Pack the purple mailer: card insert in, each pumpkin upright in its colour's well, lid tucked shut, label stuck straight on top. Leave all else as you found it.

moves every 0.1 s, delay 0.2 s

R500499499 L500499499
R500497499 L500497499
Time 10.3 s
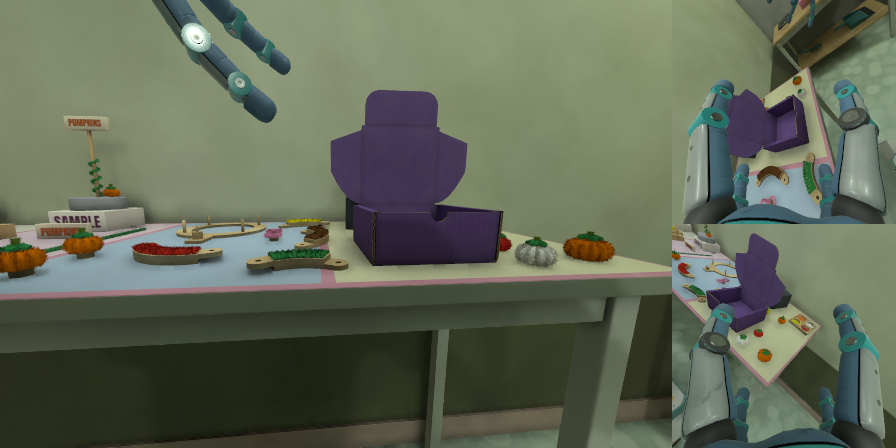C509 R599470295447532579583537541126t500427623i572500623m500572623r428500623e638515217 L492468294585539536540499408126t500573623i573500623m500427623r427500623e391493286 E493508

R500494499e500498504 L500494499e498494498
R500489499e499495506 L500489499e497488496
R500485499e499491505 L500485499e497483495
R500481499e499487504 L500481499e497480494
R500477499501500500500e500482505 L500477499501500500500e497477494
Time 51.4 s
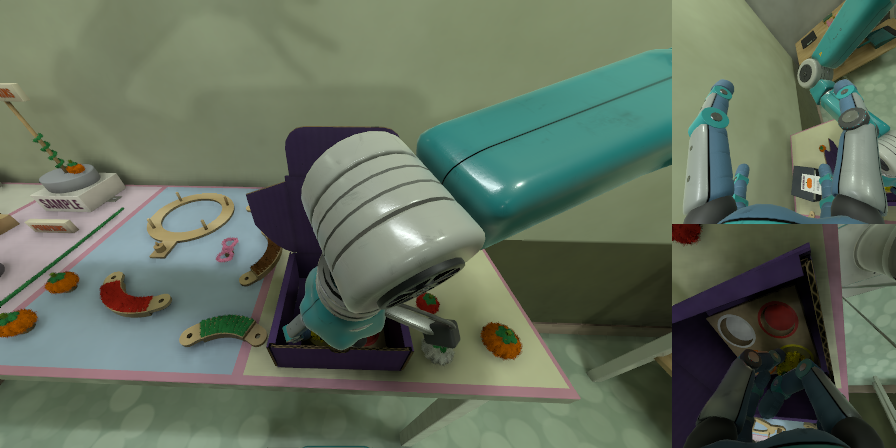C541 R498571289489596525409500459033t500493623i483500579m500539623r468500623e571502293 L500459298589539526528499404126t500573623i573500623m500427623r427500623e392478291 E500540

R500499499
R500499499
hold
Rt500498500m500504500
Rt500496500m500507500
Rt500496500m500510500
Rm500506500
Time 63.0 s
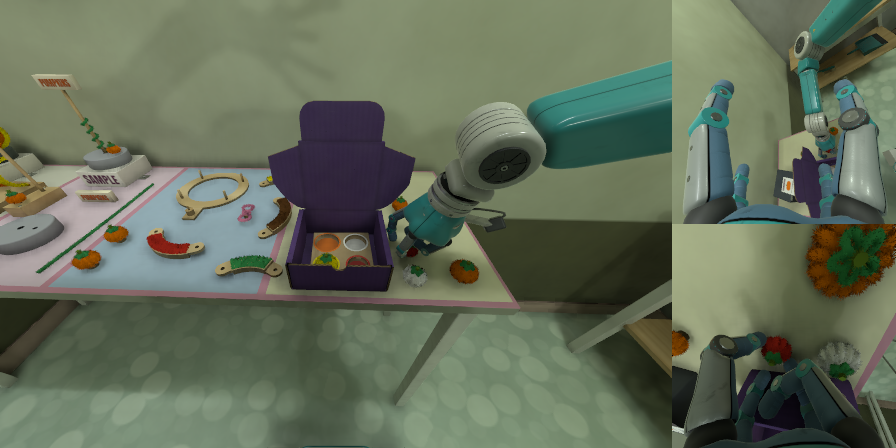C541 R531574323482596521422500437029t500466623i483500579m500508624r468500623e602493288 L500459298589539526528499404126t500573623i573500623m500427623r427500623e392478291 E500540

Rt500510498
hold
R500497499
R501488498
R501477498
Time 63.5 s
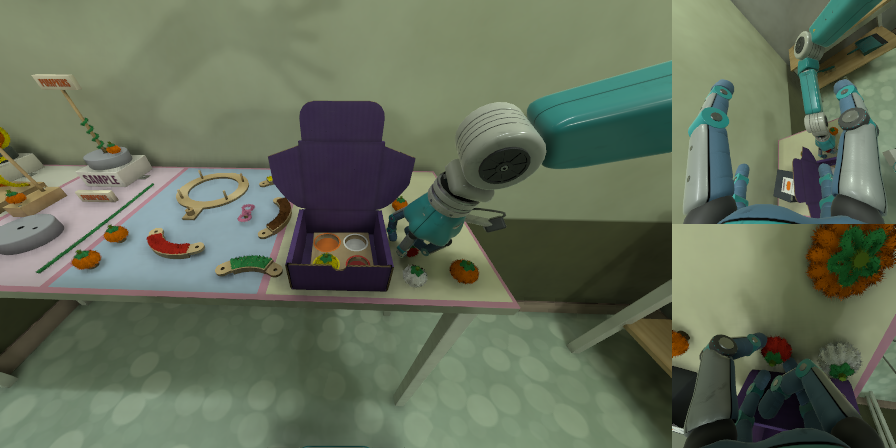C541 R531574323483596521422500437027t500467623i483500579m500508624r468500623e602493288 L500459298589539526528499404126t500573623i573500623m500427623r427500623e392478291 E500540

R499464496500503500500
R496457495500508500500e504476505
R489465494500515500500
R482477493500522500500
R478485492499526500500
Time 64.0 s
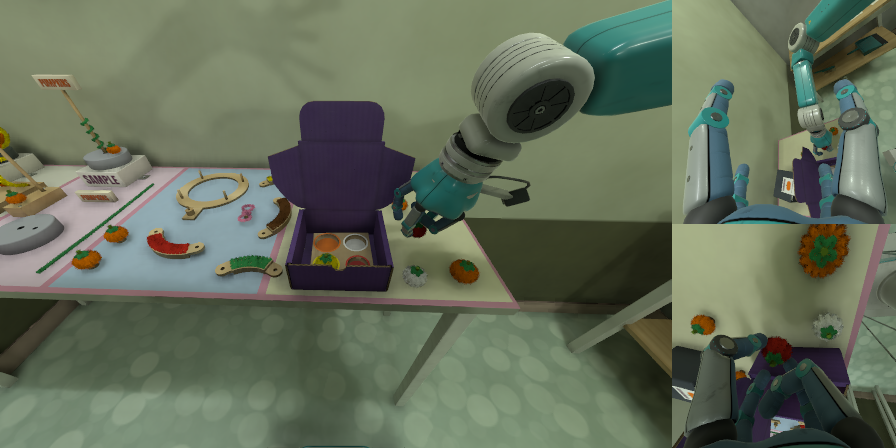C541 R530558322484596523417500444027t500467623i483500579m500508624r468500623e604486290 L500459298589539526528499404126t500573623i573500623m500427623r427500623e392478291 E500540

R477487493499526500500
R477490493500527500500
R478492494500527500500
R479493494500526500500
R479493494500526500500
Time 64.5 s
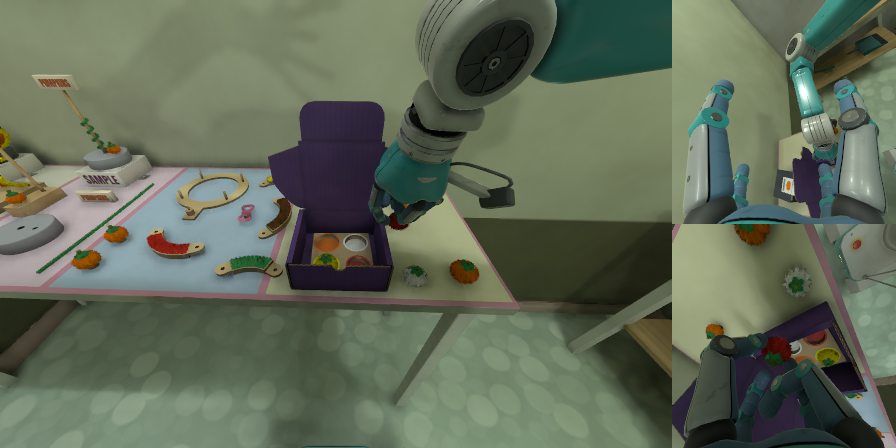C541 R518552319496596527401500488027t500467623i483500579m500508624r468500623e592487295 L500459298589539526528499404126t500573623i573500623m500427623r427500623e392478291 E500540

R478494493500527500500
R478496494500526500500
R481502495500525500500
R483508496500522500500
R490516498500514500500
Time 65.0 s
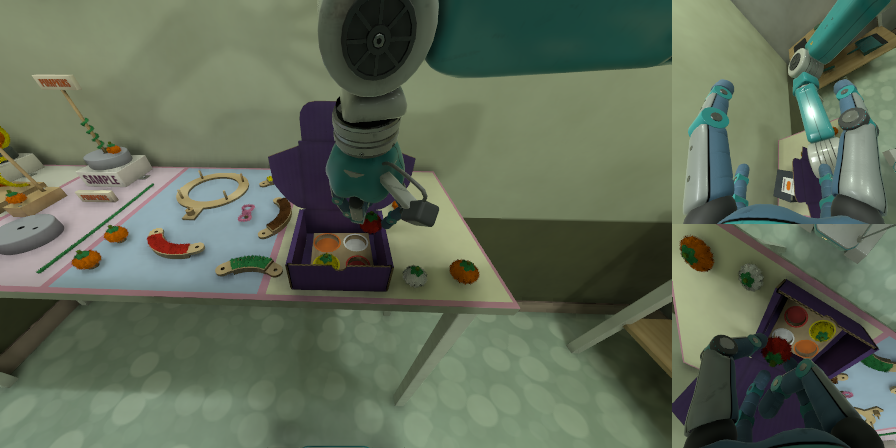C541 R506550315511596525409500541027t500467623i483500579m500508624r468500623e572493297 L500459298589539526528499404126t500573623i573500623m500427623r427500623e392478291 E500540

R498520501e494508497
R501513501
hold
R500499499
hold
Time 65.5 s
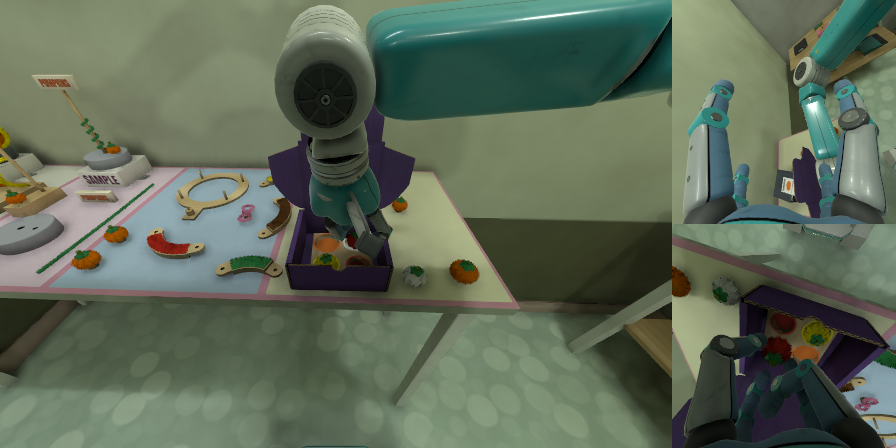C541 R504557315514596523414500552027t500467623i483500579m500508624r468500623e567496296 L500459298589539526528499404126t500573623i573500623m500427623r427500623e392478291 E500540

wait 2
R501503499
R502508499
R502514500500501500500
R502518500
R502518500
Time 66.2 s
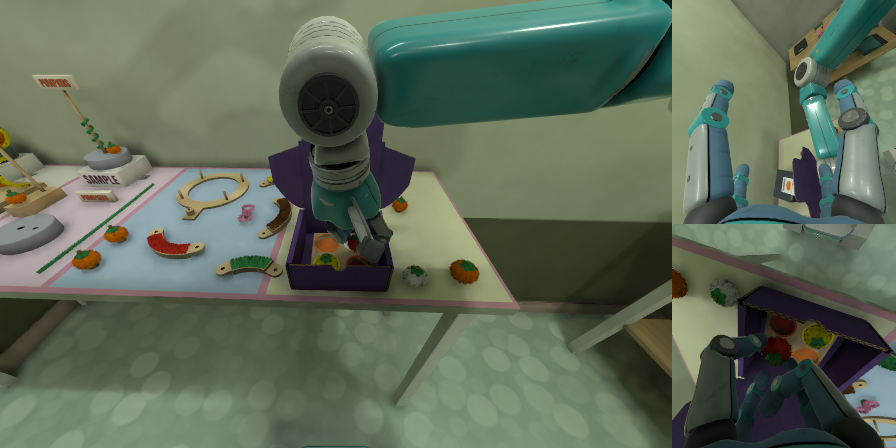C541 R505559316514596523414500551027t500467623i483500579m500508624r468500623e568497295 L500459298589539526528499404126t500573623i573500623m500427623r427500623e392478291 E500540

R501517501
R501514501
R501511500
R500507500
R500503500
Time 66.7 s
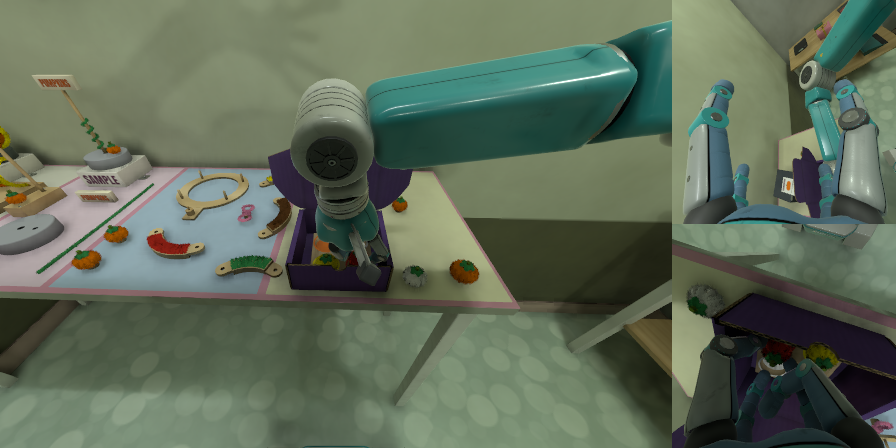C541 R505569316515596523415500552027t500467623i483500579m500508624r468500623e567503293 L500459298589539526528499404126t500573623i573500623m500427623r427500623e392478291 E500540

hold
hold
hold
Rt500491500m500507500
Rt500487499
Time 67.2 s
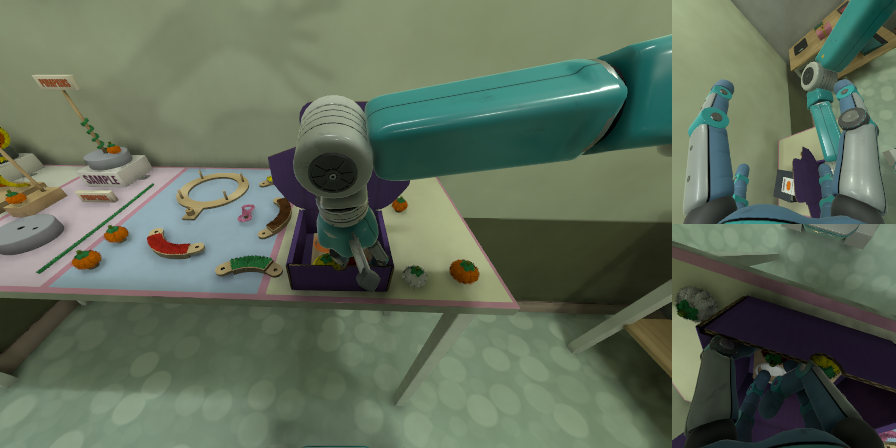C541 R505571316515596523415500552027t500467623i483500579m500508624r468500623e567503293 L500459298589539526528499404126t500573623i573500623m500427623r427500623e392478291 E500540

Rt500484499m500507500
Rt500493500m500502500
Rt500502501m500498499
Rt500510501m500496499
hold
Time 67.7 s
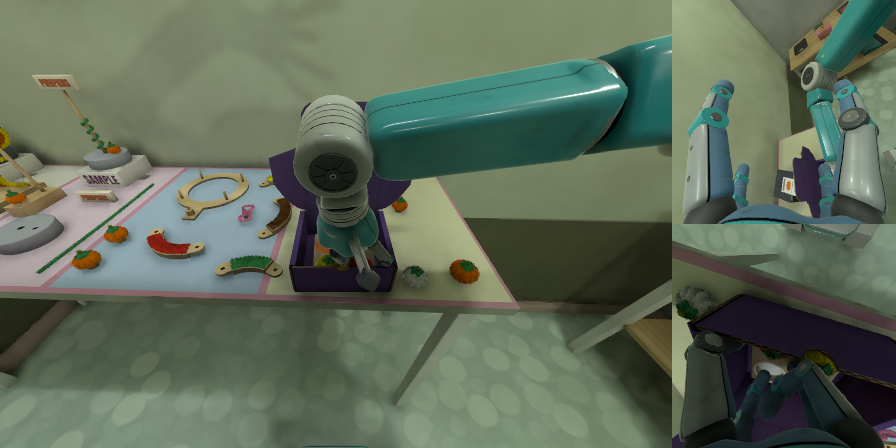C541 R505571316515596523415500552047t500453622i483500579m500514624r468500623e567503293 L500459298589539526528499404126t500573623i573500623m500427623r427500623e392478291 E500540

Rt500505500
Rt500501500
hold
hold
R500493499
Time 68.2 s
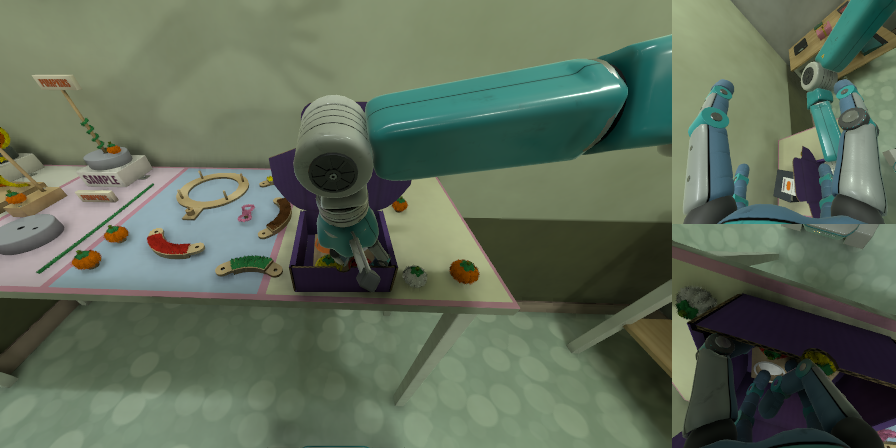C541 R505571316515596523415500552035t500462623i483500579m500511623r468500623e567503293 L500459298589539526528499404126t500573623i573500623m500427623r427500623e392478291 E500540

R499486498
R499476497
R499467496
R500458495
R503454494500498500500
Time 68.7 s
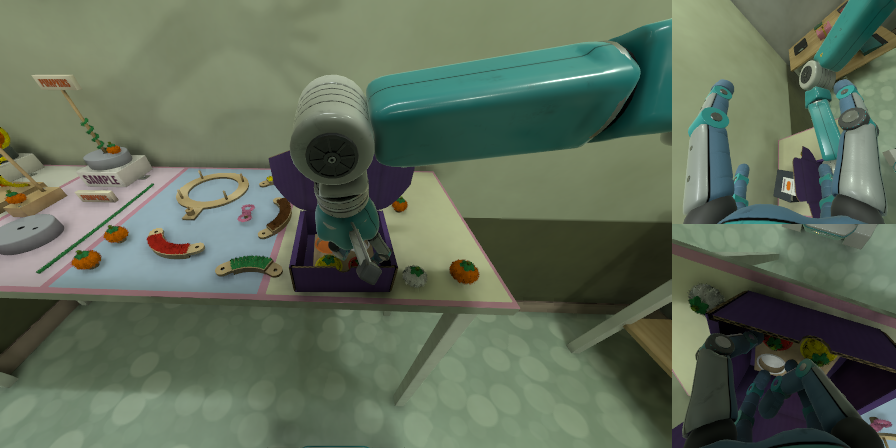C541 R505564316514596523415500552035t500462623i483500579m500510623r468500623e568499294 L500459298589539526528499404126t500573623i573500623m500427623r427500623e392478291 E500540

R519464494499493500500e524480506
R537480493497489501500e543484501
R548493494496486501500
R551499494496484501500
R550501494496484501500
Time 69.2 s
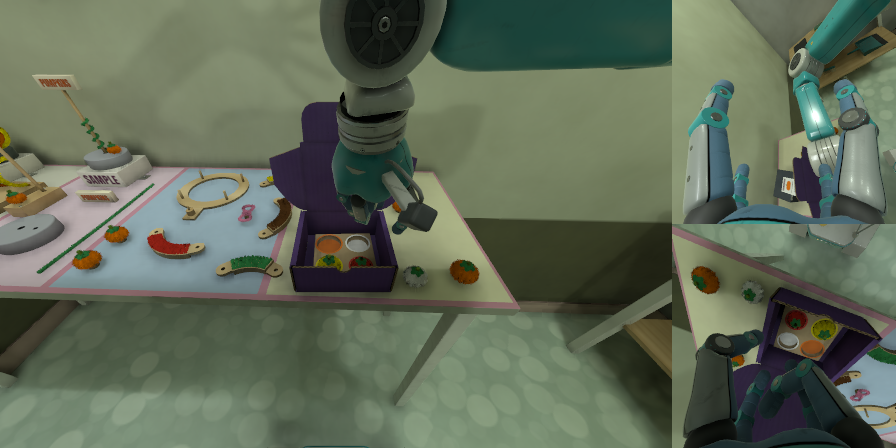C541 R516547313510597522409500542035t500462623i483500579m500510623r468500623e585490296 L500459298589539526528499404126t500573623i573500623m500427623r427500623e392478291 E500540

R550502494496485501500
R551502495496485501500
R550503495496484500500
R546510496497485500500
R539518498497488501500
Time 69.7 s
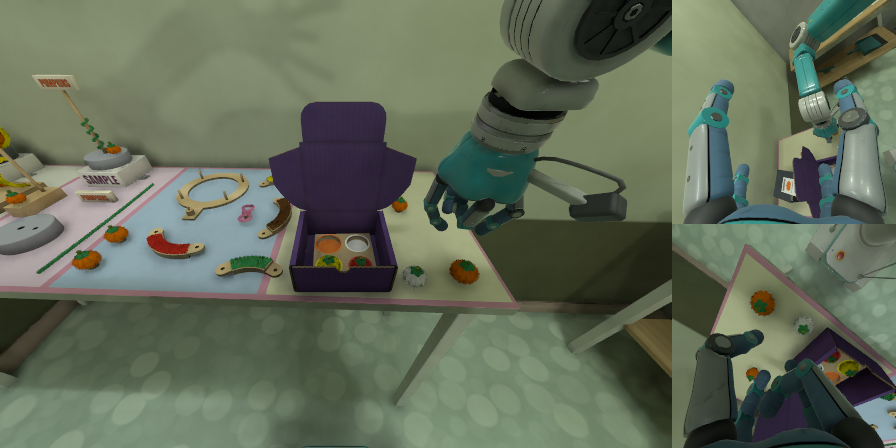C541 R540549310503598518401500516035t500462623i483500579m500510623r468500623e609486287 L500459298589539526528499404126t500573623i573500623m500427623r427500623e392478291 E500540

R523522500498493501500
R509522501
R501514501500499499500
hold
hold
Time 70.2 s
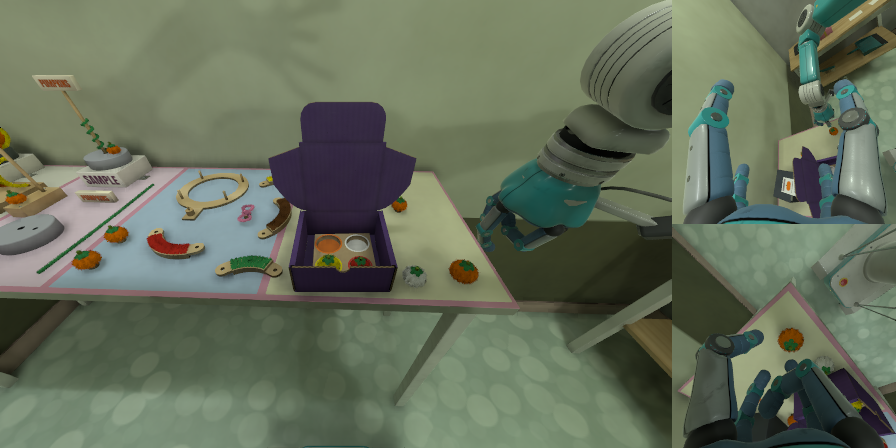C541 R557559310499599514400500498035t500462623i483500579m500510623r468500623e621486277 L500459298589539526528499404126t500573623i573500623m500427623r427500623e392478291 E500540

hold
Rt500515501m500507500
hold
Rt500516500m500509501
Rt500511499m500511502
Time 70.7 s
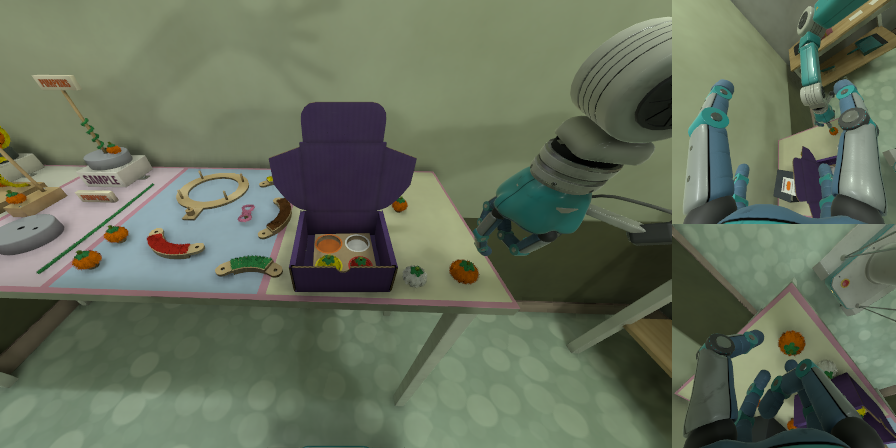C541 R557559310500599514400500498030t500469624i483500579m500513623r468500623e621486277 L500459298589539526528499404126t500573623i573500623m500427623r427500623e392478291 E500540

Rm500511502
Rm500511501
Rm500511501
Rm500511500
Rm500512500
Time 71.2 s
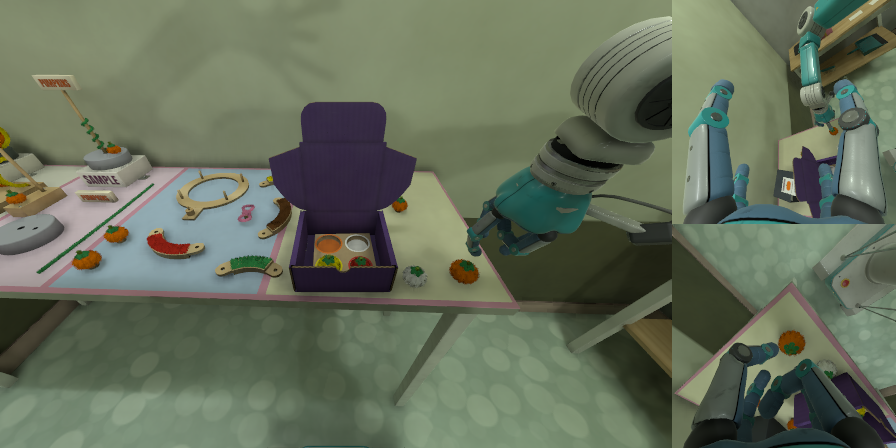C541 R557559310500599514400500498029t500483623i483500579m500526625r468500623e621486277 L500459298589539526528499404126t500573623i573500623m500427623r427500623e392478291 E500540

R500499499m500512500
Rm500512499
Rm500512499
R500500499m500511498
R501509501
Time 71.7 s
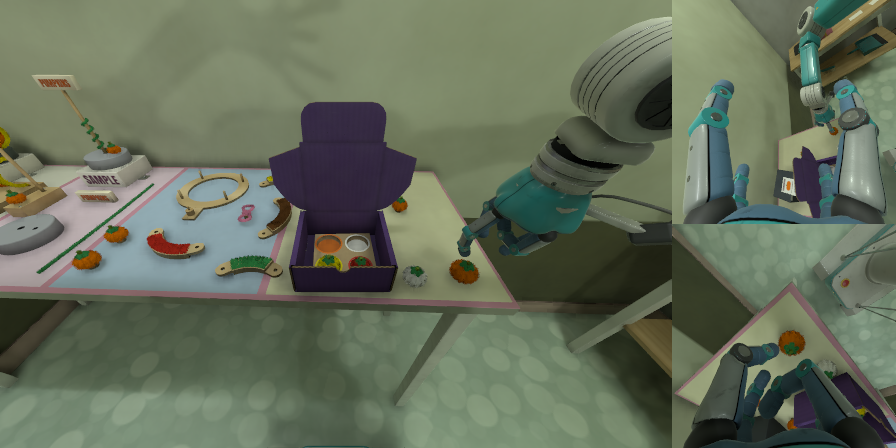C541 R557559310500599514400500498047t500483623i483500579m500544625r468500623e621487277 L500459298589539526528499404126t500573623i573500623m500427623r427500623e392478291 E500540

R502519503
R502523503
R500520502
R500517502
R500515501
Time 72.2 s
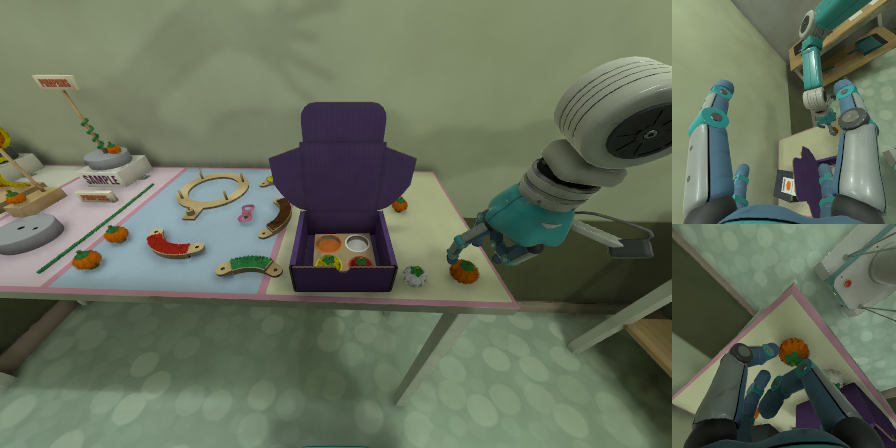C541 R557568311500599514400500498056t500483623i483500579m500553623r468500623e620492276 L500459298589539526528499404126t500573623i573500623m500427623r427500623e392478291 E500540

R500509500
hold
hold
hold
Rt500510500m500490500
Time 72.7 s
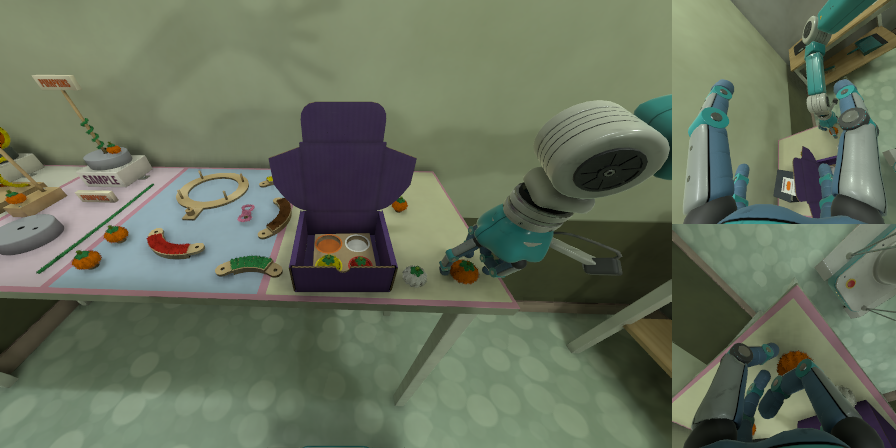C541 R557573312500599514400500498056t500483623i483500579m500553623r468500623e618494276 L500459298589539526528499404126t500573623i573500623m500427623r427500623e392478291 E500540

hold
hold
hold
Rt500502499m500497500
Rt500503498m500495500
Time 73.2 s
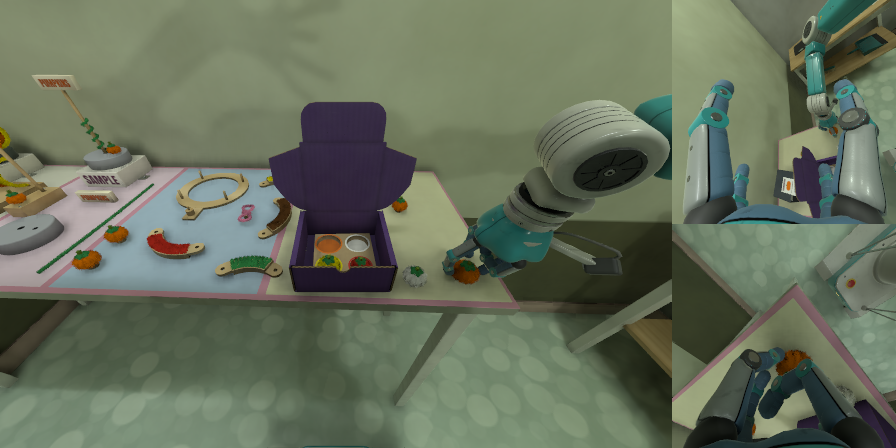C541 R557573312500599514400500498040t500492624i483500579m500545623r468500623e618494276 L500459298589539526528499404126t500573623i573500623m500427623r427500623e392478291 E500540

Rt500504498m500493500
Rt500504498m500492500
Rt500505498m500491500
Rt500505497m500490499
hold
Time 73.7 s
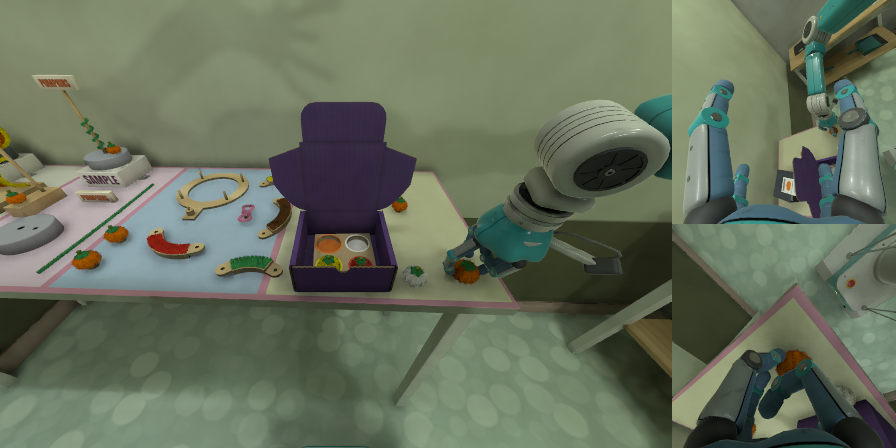C541 R557573312500599514400500498038t500493623i483500579m500544623r468500623e618494276 L500459298589539526528499404126t500573623i573500623m500427623r427500623e392478291 E500540

hold
R500488499
R500476498
R497464498500502500500
R491458499500504500500
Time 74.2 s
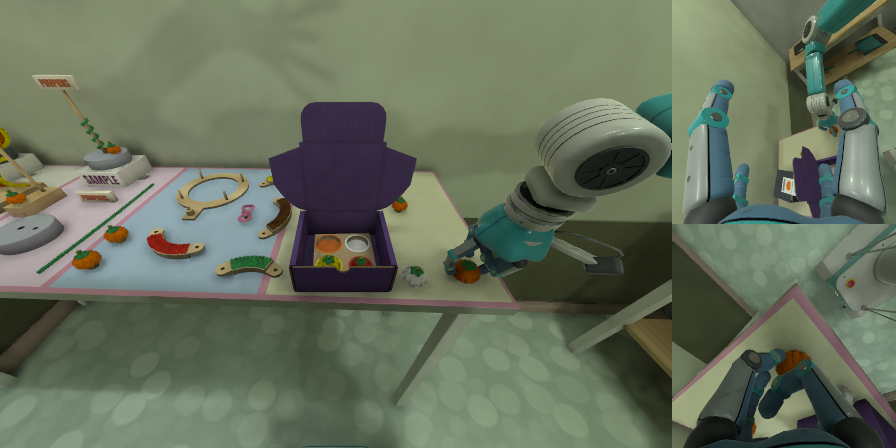C541 R557570312500599514400500498037t500493623i483500579m500543623r468500623e619492276 L500459298589539526528499404126t500573623i573500623m500427623r427500623e392478291 E500540

R477465502500509500500e488488516
R465477504500514500500e473498524
R458485506500517500500
R456487507500518500500
R456489507500518500500
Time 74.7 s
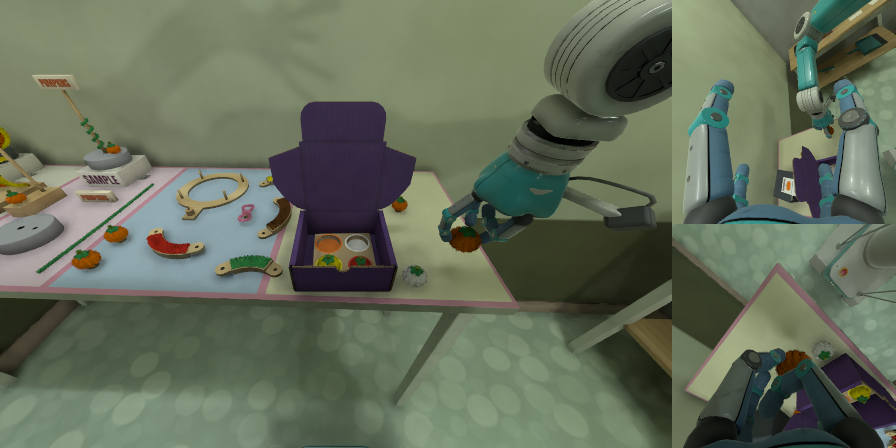C541 R548554312502599514401500511037t500493623i483500579m500543623r468500623e614487283 L500459298589539526528499404126t500573623i573500623m500427623r427500623e392478291 E500540

R455491508500517500500
R454493509500517500500
R453493510500517500500
R453493511501517500500
R453495511501517501500
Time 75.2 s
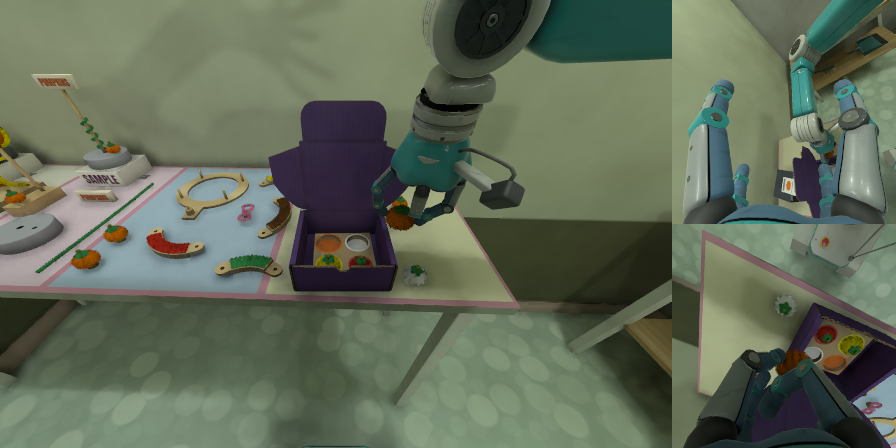C541 R521549318507599512411500546037t500493623i483500579m500543623r468500623e585491295 L500459298589539526528499404126t500573623i573500623m500427623r427500623e392478291 E500540

R455501511500516501500
R461508511500513500500
R476516507501508500500
R493520502
R501513500
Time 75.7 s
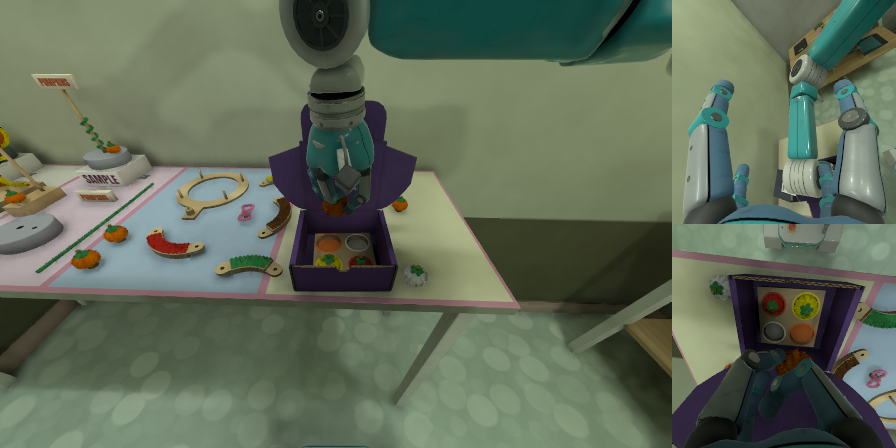C541 R500550323510599510426501567037t500493623i483500579m500543623r468500623e564492297 L500459298589539526528499404126t500573623i573500623m500427623r427500623e392478291 E500540

hold
R500499499500500500500
R500499499
hold
hold
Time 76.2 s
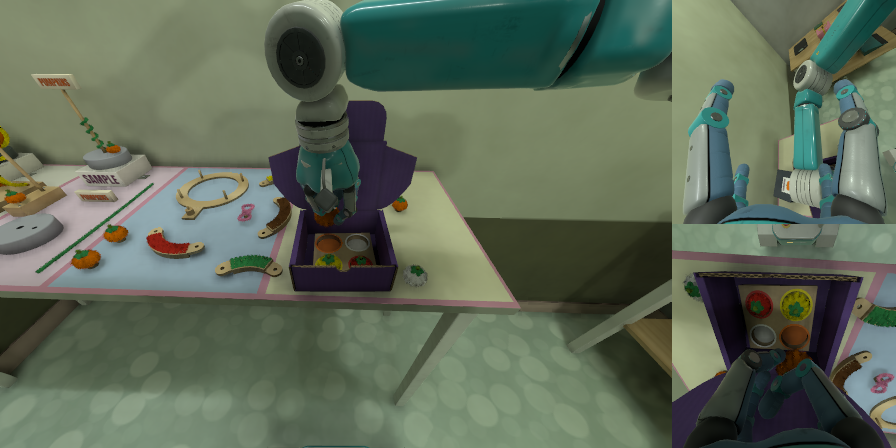C541 R498556324510599510428500569037t500493623i483500579m500543623r468500623e561495296 L500459298589539526528499404126t500573623i573500623m500427623r427500623e392478291 E500540

R500504499
R500509499500501500500
R500515499
R500518500500501500500e497506497
R500519500
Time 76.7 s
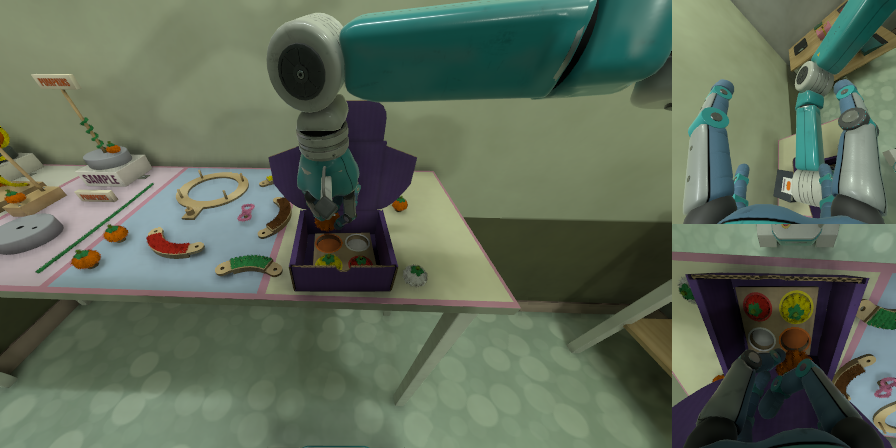C541 R498559324510599510428500570037t500493623i483500579m500543623r468500623e560496295 L500459298589539526528499404126t500573623i573500623m500427623r427500623e392478291 E500540

R500518500
R501516500
R501512500
R500507499
R500503499
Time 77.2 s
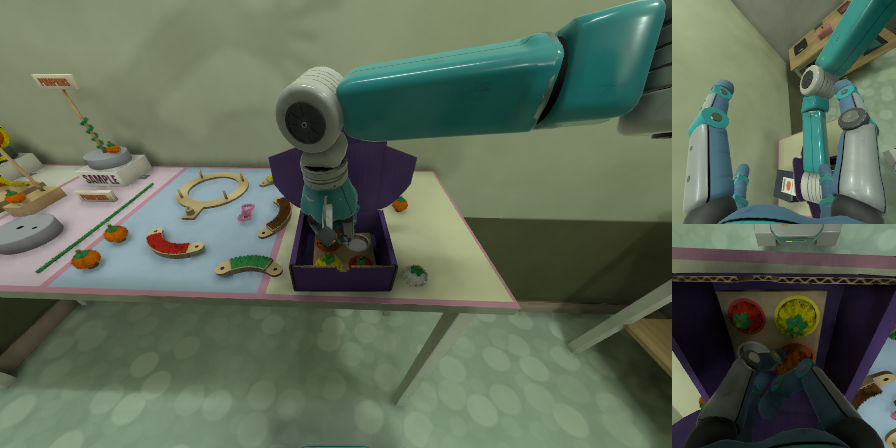C541 R498570324510599510429500570037t500493623i483500579m500543623r468500623e558501293 L500459298589539526528499404126t500573623i573500623m500427623r427500623e392478291 E500540

R500501499
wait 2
R500498500
Rt500498500m500504500
Rt500496500m500507500
Rt500496500m500510500
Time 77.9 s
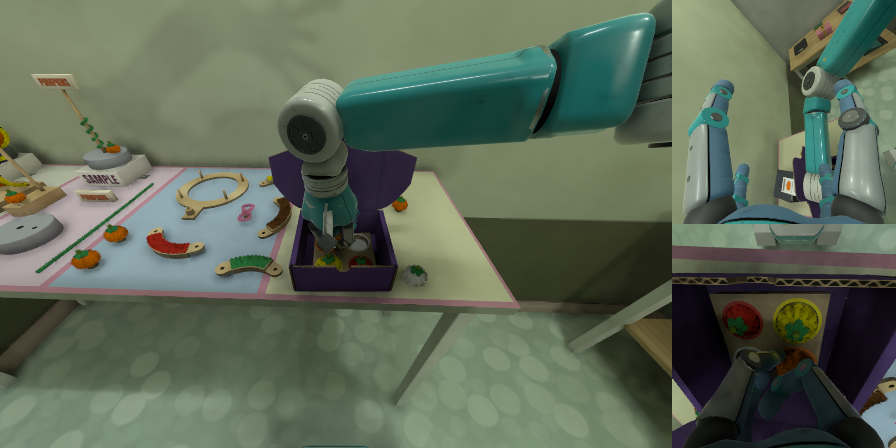C541 R498571324510599510429500570037t500493623i483500579m500543623r468500623e558502293 L500459298589539526528499404126t500573623i573500623m500427623r427500623e392478291 E500540

Rm500506500
Rt500500501m500500499
Rt500501500m500497500
Rm500497500
Rm500498500
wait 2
R500493499
R499485498
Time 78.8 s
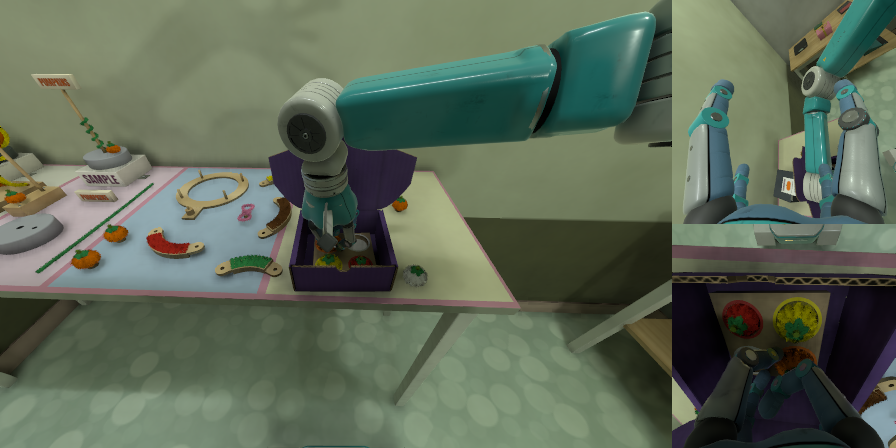C541 R498571324510599510429500570045t500490623i483500579m500548623r468500623e558502293 L500459298589539526528499404126t500573623i573500623m500427623r427500623e392478291 E500540

R499474498
R500464497
R502455496501498500500
R505453493502494500500
R513466490504485500500e524481507
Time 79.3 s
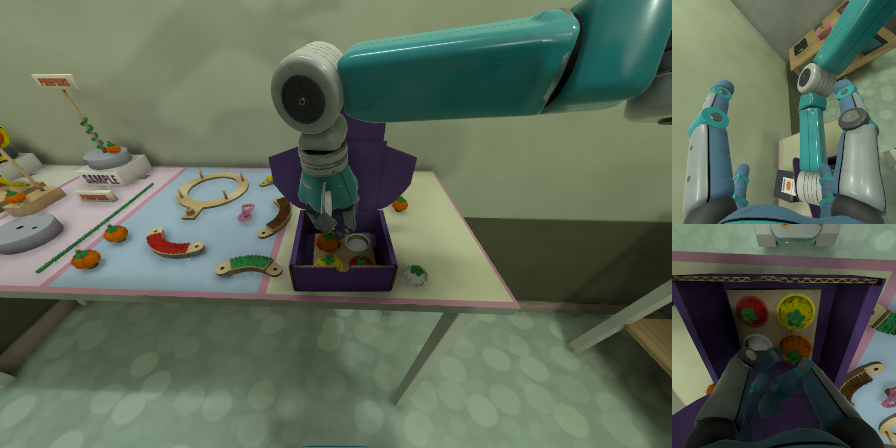C541 R498559324510599510429500570045t500490623i483500579m500548623r468500623e561495296 L500459298589539526528499404126t500573623i573500623m500427623r427500623e392478291 E500540

R521484486506477499500
R526497484508474499500
R527502484508474500500
R526503484507473500500
R526503484507473499500
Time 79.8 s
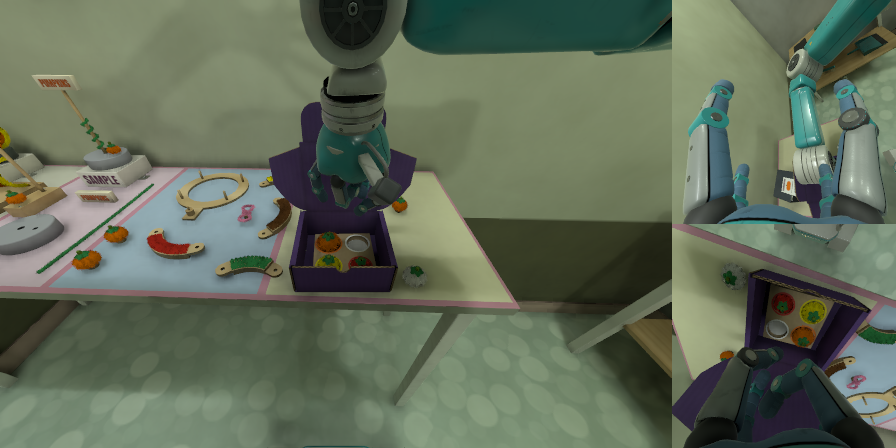C541 R506547319505597522411495545045t500490623i483500579m500548623r468500623e574490298 L500459298589539526528499404126t500573623i573500623m500427623r427500623e392478291 E500540

R526503484508474499500
R526502484508474500500
R526502484507473500500
R526503485507474500500
R526503485508474500500
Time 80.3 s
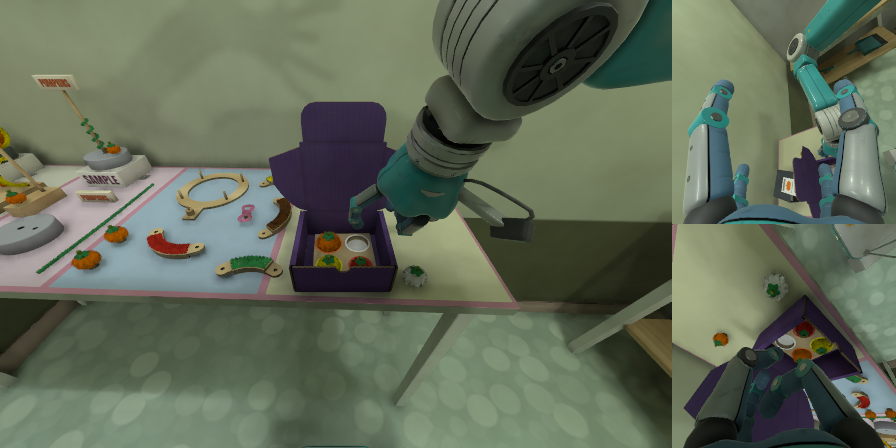C541 R520549311491593535400492496045t500490623i483500579m500548623r468500623e596488293 L500459298589539526528499404126t500573623i573500623m500427623r427500623e392478291 E500540

R525504485508474500500
R523509487507474499500
R520516491507476499500
R509521498505484500500
R500521503502493500500
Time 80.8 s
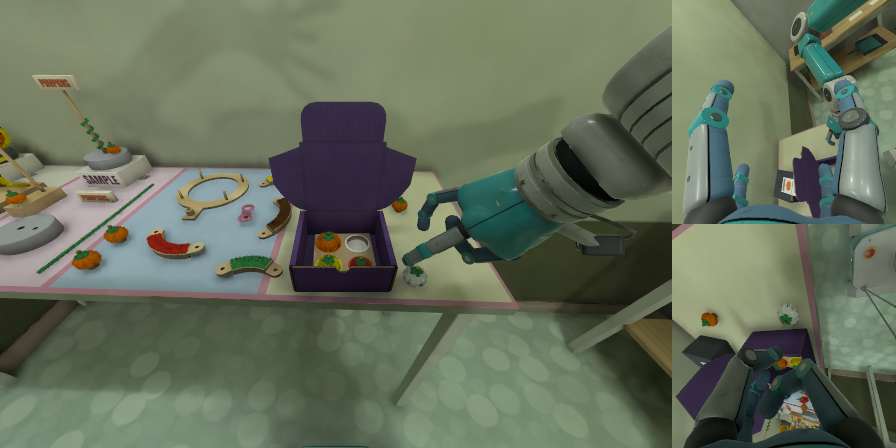C541 R534554303472588539417498444045t500490623i483500579m500548623r468500623e618483280 L500459298589539526528499404126t500573623i573500623m500427623r427500623e392478291 E500540

R497513503500498500500
R499504501
hold
hold
hold
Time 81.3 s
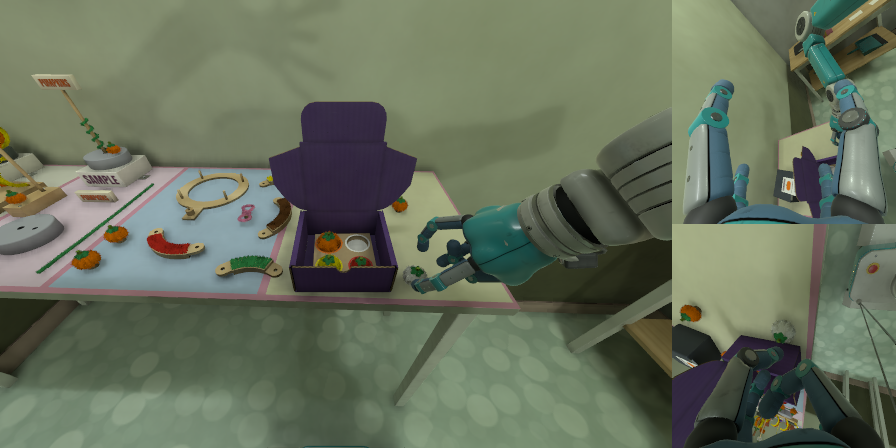C541 R535561304468587538424500435045t500490623i483500579m500548623r468500623e618486280 L500459298589539526528499404126t500573623i573500623m500427623r427500623e392478291 E500540

Rt500491500m500492500
Rt500489499m500486500
Rt500488499m500487500
Rt500485500m500491500
Rt500487501
hold
